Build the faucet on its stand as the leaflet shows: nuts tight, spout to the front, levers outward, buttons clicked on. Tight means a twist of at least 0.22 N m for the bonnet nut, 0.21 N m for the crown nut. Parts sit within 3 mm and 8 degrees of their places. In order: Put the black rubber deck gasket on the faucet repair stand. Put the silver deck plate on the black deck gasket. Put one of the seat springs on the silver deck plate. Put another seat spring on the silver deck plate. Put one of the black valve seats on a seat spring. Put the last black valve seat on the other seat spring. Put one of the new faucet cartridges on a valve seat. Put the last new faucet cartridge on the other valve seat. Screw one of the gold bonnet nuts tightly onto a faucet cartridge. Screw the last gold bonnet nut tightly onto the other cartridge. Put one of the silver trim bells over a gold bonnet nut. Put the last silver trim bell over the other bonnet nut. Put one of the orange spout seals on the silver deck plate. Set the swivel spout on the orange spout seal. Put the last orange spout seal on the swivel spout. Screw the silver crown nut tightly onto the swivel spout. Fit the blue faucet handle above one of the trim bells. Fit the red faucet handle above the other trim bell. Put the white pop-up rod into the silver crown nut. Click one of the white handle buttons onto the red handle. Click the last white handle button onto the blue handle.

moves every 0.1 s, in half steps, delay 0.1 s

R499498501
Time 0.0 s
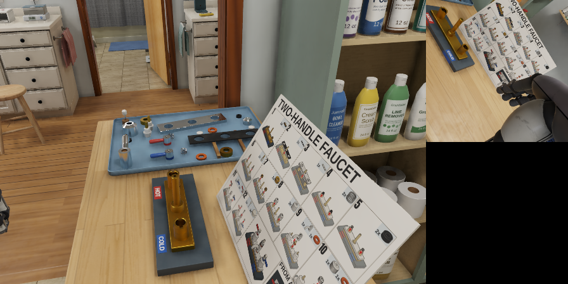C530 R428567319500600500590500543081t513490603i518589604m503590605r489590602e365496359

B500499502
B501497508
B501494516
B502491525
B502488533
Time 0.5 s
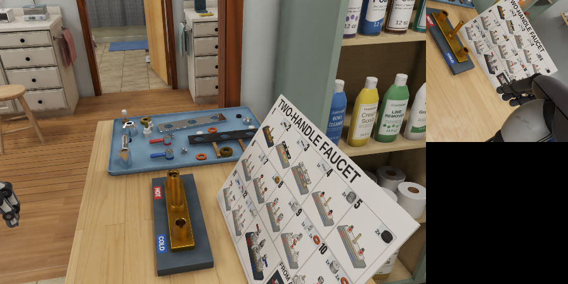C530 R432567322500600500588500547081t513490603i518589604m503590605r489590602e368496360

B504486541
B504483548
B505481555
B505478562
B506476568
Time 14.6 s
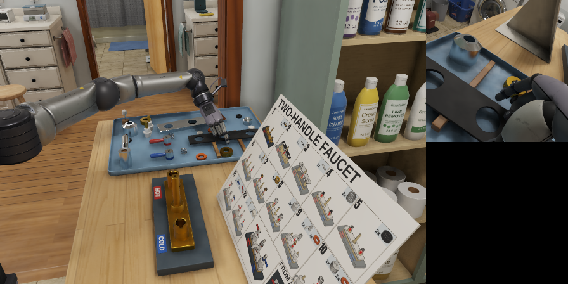C530 R508634491537593508519500402043t513501605i513577605m505536562r492534556e423590470

Ri500494500
Rt500504500i500494500
Rt500503500i500495500
Rt500503500i500495500
Rt500504500i500498500
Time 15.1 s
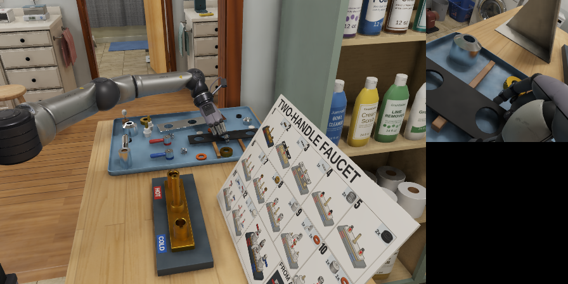C530 R508634491537593508519500402033t513507605i513570605m505536562r492534556e423590470

Rt500501500i500498500
Rt500505500i500493500m500500499r500500498
Rt500510500i500488499m500500497
R499496499t501512499i501487499r500500497
R499484499t501514499i501487499m500500497
R499464499m500500497r500500498
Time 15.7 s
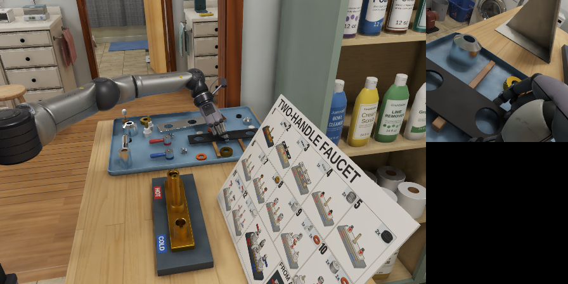C530 R508634491537593508519500402031t513508605i513568605m505536560r492534553e423590470

R499430499t500513499i501487498r500500498
R495400494500502500500m500500497r500500498
R490374474500512500500
R478368447500526500500m500500497r500500498
R468388408499546499500
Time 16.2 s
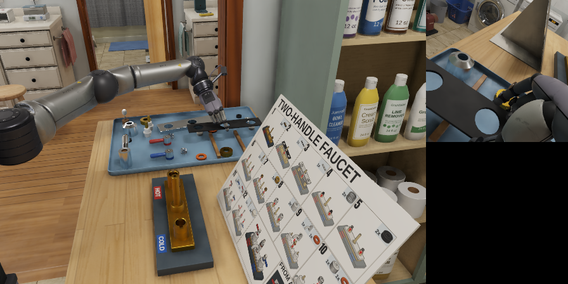C530 R508619490537593507517500401031t512508605i513567605m505537556r492534551e422580470

R456416375499562499500e469464507
R449444355499574499500t501513499m500501499r500501498e471480507
R445458342499580501500e481486503
R444464340499582501500e494490500
R443466336499582501500
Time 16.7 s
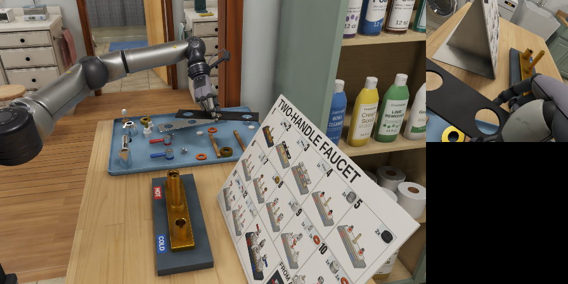C530 R500605465537593491476500403032t512508605i513567605m505537553r492535548e417575471

R443468336499582501500m500500499r500501499
R443468336497582500500
R445470336497584500500
R445468336497584500500
R445468336499584501500e560468462
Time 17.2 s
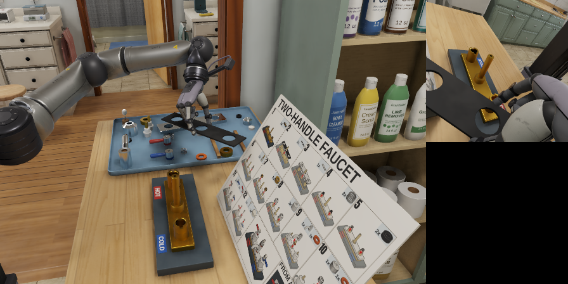C530 R489598431525592472426500433032t513508605i513567605m505537552r492536547e421572469

R447472338499580501500e563468456
R448494347499576501500
R453520362499568501500
R465546402499550501500
R479558441500530500500
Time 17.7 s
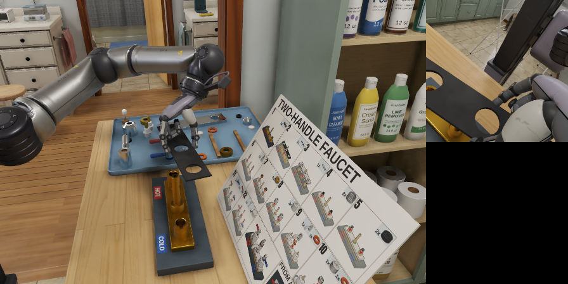C530 R480597404510593463404499472032t513508605i513567605m505537552r492536547e434568461

R489548473499514499500
hold
hold
hold
hold
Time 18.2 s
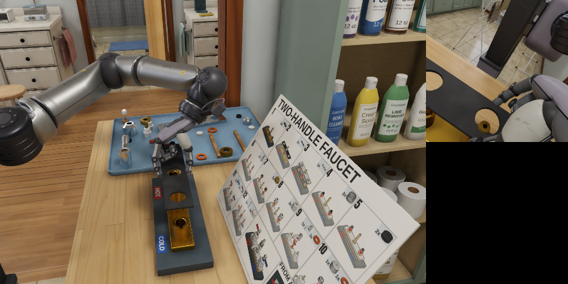C530 R478605399506592462402499481032t513508605i513567605m505537552r492536547e435570460

hold
hold
hold
R499498501
R499500501
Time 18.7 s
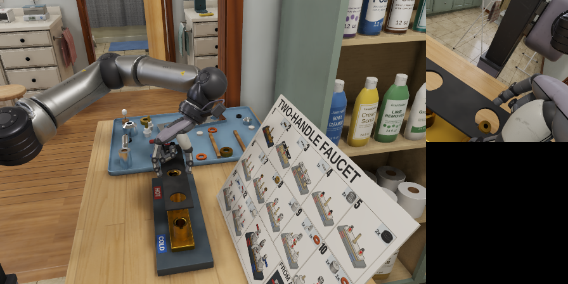C530 R478605399506592462402499481032t513508605i513567605m505537552r492536547e435570460

hold
hold
R499498501
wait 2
R497498500
R497506500
R497522503501500499500
R497540503
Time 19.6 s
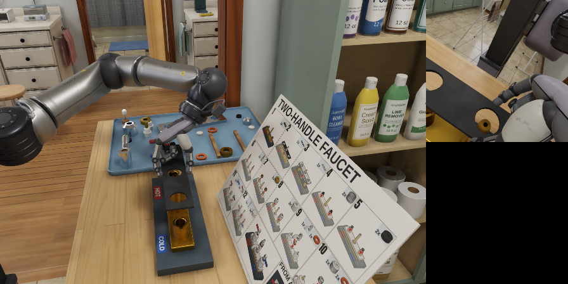C530 R478606399507592462402499481032t513508605i513567605m505537552r492536547e435571461

R499556501
R499560501
R499558501
R497544500
R497528500
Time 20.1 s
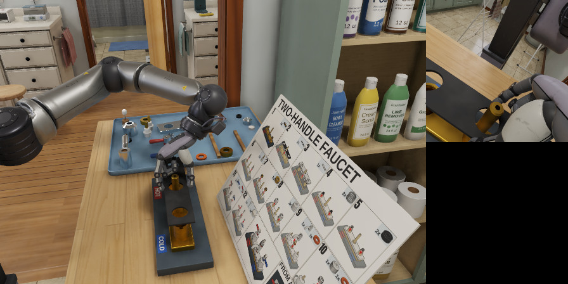C530 R479616400507593463402500481032t513508605i513567605m505537552r492536547e435574461

hold
hold
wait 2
R497500500
R497502500
R497506500
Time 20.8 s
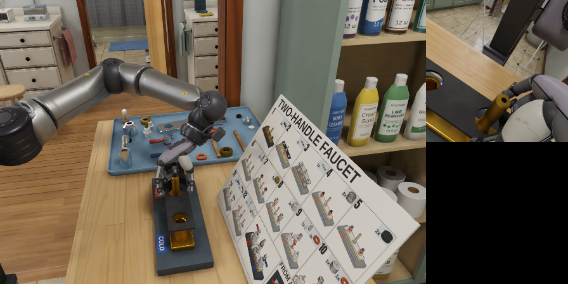C530 R478618399507593463402500481032t513508605i513567605m505537552r492536547e436574461

R499508499
R499510499
R499512499
R497520500
R497528500
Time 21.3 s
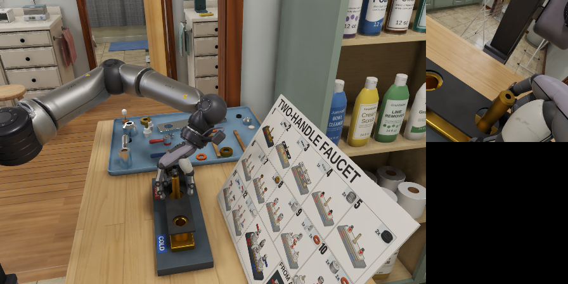C530 R479621399507593463402500481032t513508605i513567605m505537552r492536547e436575461

R497534500
R499538501
R499536501503500500500
R497532500
R497522500
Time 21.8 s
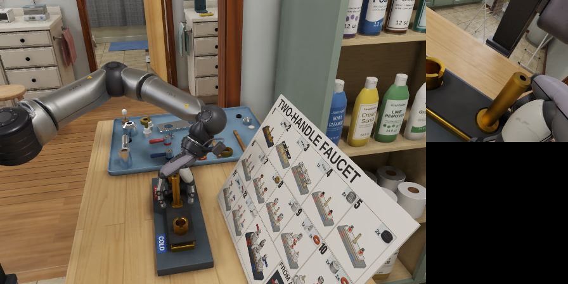C530 R479628399507593463402500481032t513508605i513567605m505537552r492536547e437576461

hold
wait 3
Rt500507500i500494500
Rt499500500i500500501
R499498499499502499500t500498500i500501500
R499494499t500497500i500502500
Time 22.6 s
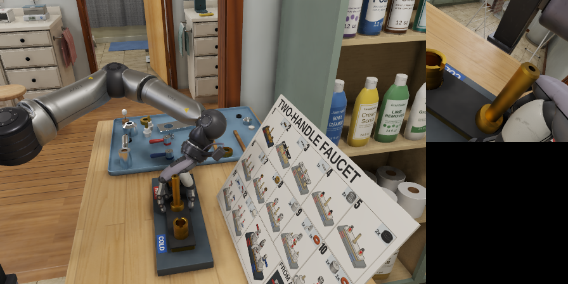C530 R478629399507593464402500481034t512506605i513569606m505537552r492536547e437577461

R499472499t500496500i500503499
R499444501500498500500t500493500i500510500m500499502r500499502
R498406507501494501500t500492500i500511500m500500505r500499504
R498384521500490500500i500509500m500500506r500499504
R499402561500474500500m500501506r500499505
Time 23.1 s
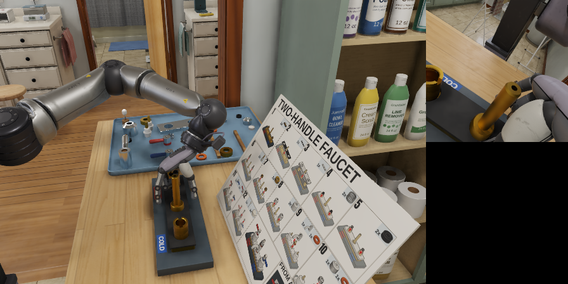C530 R479618400508593464402500480048t512498605i512580606m505537557r492535550e435574462

R497438603500456500500m500500505r500499505
R498480640500442500500
R497506657499434501500m500499502
R498522661500430500500
R498528661500430500500m500500501
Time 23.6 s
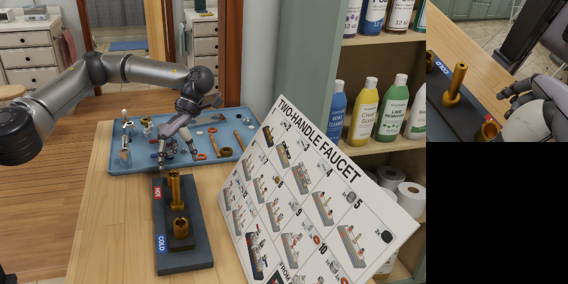C530 R479613424520593468415500448050t513497605i512582605m505536562r492534555e418572471

R498530661500430500500e414524530
R497528663500430500500
R499530663500430500500
R499530663503430500500
R498530661503430500500
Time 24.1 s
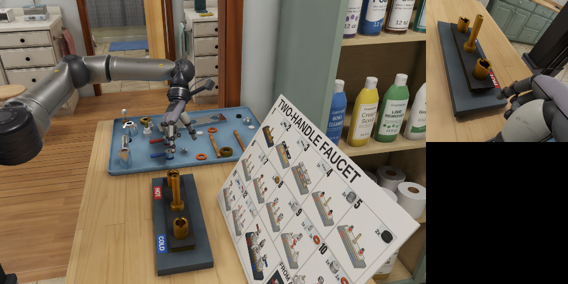C530 R480618456532593480447499415050t513497605i512582605m505537562r492534555e403576475

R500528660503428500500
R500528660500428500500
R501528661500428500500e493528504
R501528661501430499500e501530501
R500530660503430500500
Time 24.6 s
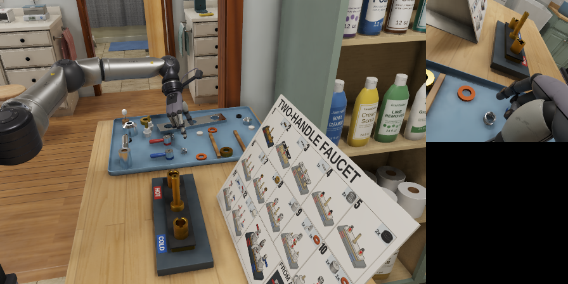C530 R480624487537593496492499400050t513497605i512582605m505537562r492534555e399580476

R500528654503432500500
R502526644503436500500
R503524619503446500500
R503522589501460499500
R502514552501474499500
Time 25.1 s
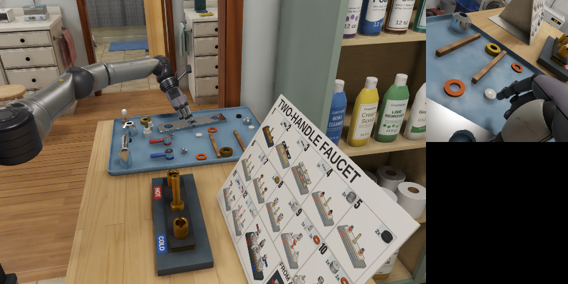C530 R480630514535593511531500405050t513497605i512582605m505537562r492534555e406585475

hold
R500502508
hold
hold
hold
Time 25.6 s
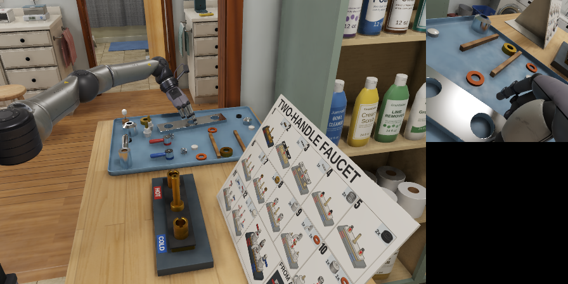C530 R480631518535593514536500407050t513497605i512582605m505537562r492534555e408586475

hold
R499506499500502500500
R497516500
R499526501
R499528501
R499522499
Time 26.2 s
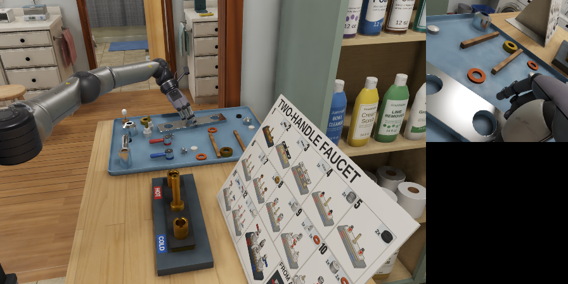C530 R480634518535593513535500406050t513497605i512582605m505537562r492534555e410588475

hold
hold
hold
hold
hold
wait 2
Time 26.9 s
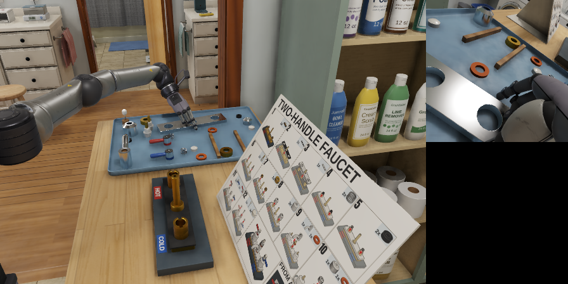C530 R480636518535593513535500406050t513497605i512582605m505537562r492534555e410589475

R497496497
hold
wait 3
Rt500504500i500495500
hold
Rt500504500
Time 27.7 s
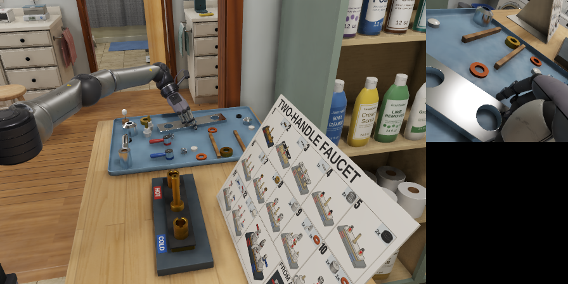C530 R480636518535593513535500407045t513500605i512578606m505537562r492534555e409589475

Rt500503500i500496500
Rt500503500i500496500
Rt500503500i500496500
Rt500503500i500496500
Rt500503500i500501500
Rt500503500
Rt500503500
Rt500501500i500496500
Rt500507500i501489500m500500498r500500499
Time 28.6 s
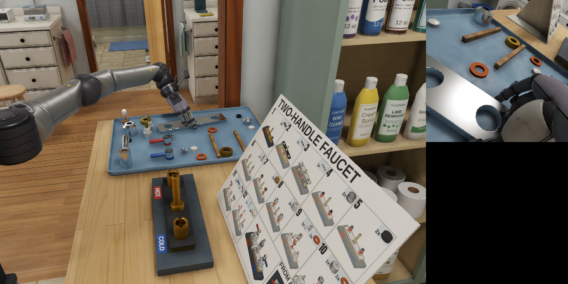C530 R480636518535593513535500407037t513506605i512574605m505537562r492534555e409589475

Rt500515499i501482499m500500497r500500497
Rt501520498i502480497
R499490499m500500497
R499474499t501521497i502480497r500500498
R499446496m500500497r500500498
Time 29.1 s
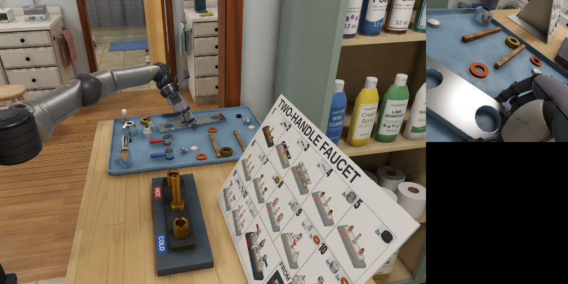C530 R480635518535593513535500407034t513507605i513570605m505537558r492534552e410588475

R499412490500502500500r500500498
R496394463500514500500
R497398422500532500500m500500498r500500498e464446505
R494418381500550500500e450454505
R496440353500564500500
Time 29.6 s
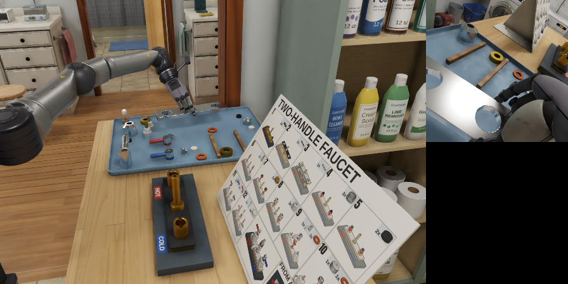C530 R480619510536593509524500403034t513507604i513570605m505537555r492534549e404579475

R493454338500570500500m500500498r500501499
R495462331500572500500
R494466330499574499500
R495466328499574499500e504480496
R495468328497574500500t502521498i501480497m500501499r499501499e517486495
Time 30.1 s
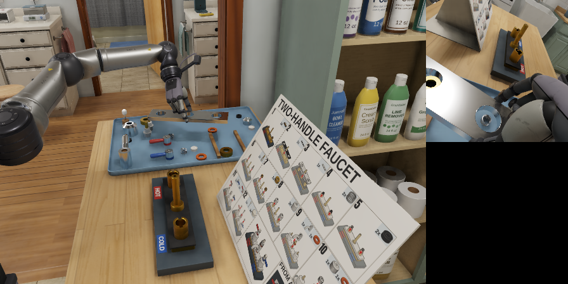C530 R480611475536593491473501404034t513507604i513570605m505537553r492535548e399573475

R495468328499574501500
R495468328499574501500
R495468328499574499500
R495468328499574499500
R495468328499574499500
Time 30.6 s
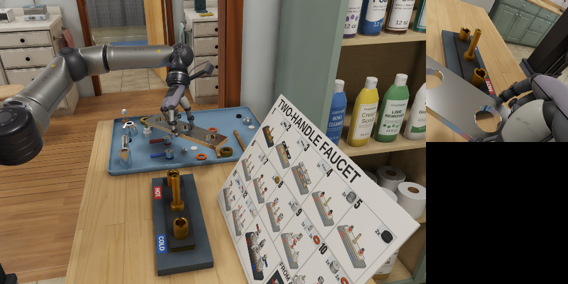C530 R480606446529593476435500424034t513507605i512570605m505538553r491535547e407569473

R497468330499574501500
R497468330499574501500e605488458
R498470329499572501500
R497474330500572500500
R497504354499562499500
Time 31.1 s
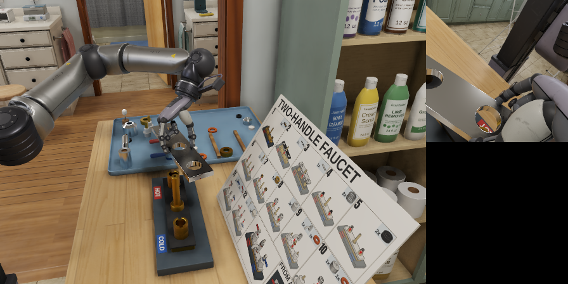C530 R480601413514593465407500463034t513507605i512570605m505538553r491535547e426566465

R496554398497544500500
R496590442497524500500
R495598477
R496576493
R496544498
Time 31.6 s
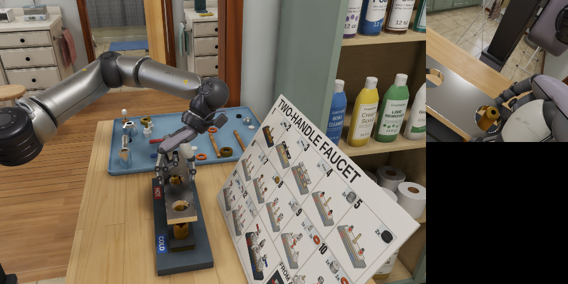C530 R479614400506592463402499482034t513507605i512570605m505538553r491535547e436570460

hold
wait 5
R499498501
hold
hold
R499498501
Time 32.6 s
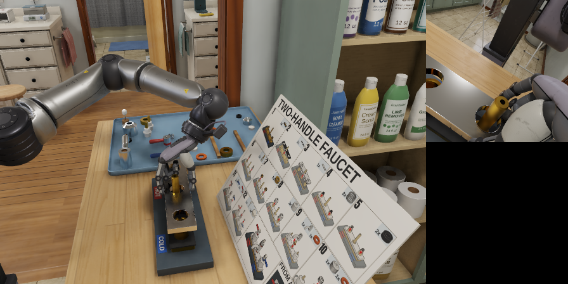C530 R479617400507592462402500482034t513507605i512570605m505538553r491535547e436571460

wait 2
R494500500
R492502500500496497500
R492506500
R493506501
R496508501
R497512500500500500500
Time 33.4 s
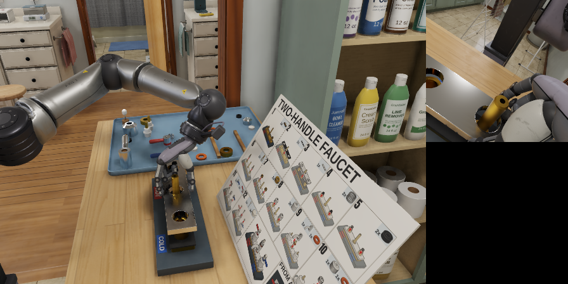C530 R479618400508592463402501480034t513507605i512570605m505538553r491535547e435571461

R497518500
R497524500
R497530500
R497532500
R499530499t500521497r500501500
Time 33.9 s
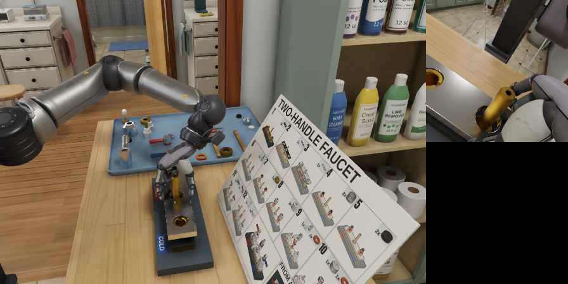C530 R479622400508592463402501480034t513507605i512570605m505538553r491535547e435573461

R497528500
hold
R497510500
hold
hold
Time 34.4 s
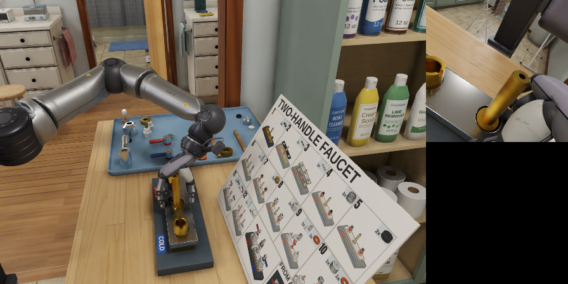C530 R479627400508592463402501480035t512506604i512570605m505538553r491536547e436574461

hold
Rt500511499i501490499
Rt500501500i500500501
R497498500500502500500t500499500i500502500
R499494501t500497500i500503500
R497476500t500497500i500503500
R499450499500498500500t500493500i500508500m500499502r500499502
R499416499t500495500m500500505r500498505
R499392499m500500506r501498506
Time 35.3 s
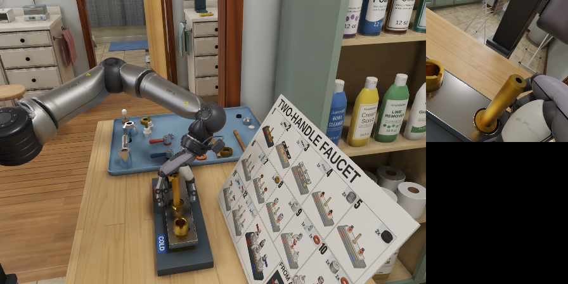C530 R479621400508592463402500480046t512499605i512579606m505537555r491535549e435572461

R497388500i501501500m500500505r501499505
R497402500m500500504r500499504
R497434500m500499504
hold
hold
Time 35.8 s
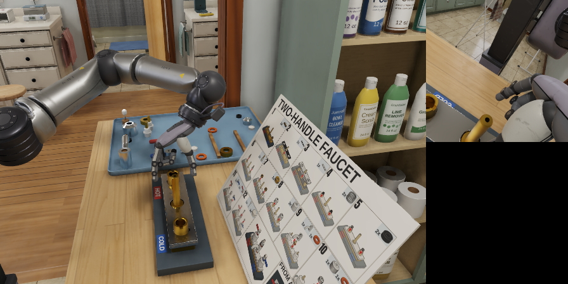C530 R479605400508592463402501480047t512499605i513580606m505537561r491533555e434568460

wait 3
Ri500501500
Rt500498500i500503500
Rt500495500i500506499
Rt500492499i500507498
Rt500493498i500506498
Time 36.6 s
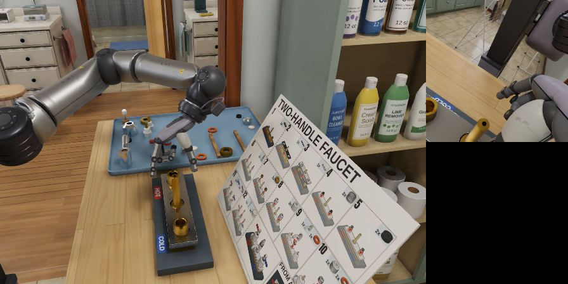C530 R479605400508592463402500480054t512494604i513585605m505536562r491533555e434568460

Ri500504499
hold
Rt500499500
hold
R498496507501496499500t501507501i500494502
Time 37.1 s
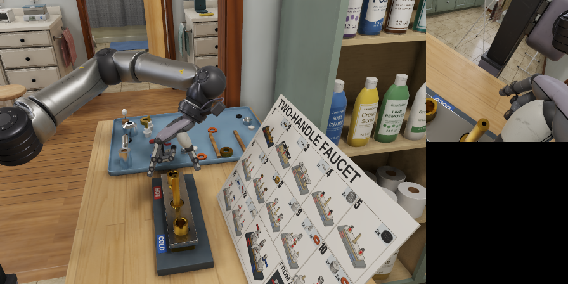C530 R479605400508592463402500480061t512489603i513589604m505536562r491533555e434568460

R497490524503484500500t501513497i500488497
R495494548507466502500t500515490i500488495
R493510579513440505500t500513488i500488488
R492530607515422508500t500511490i500490489
R493546626518408511500t501512494i501490492
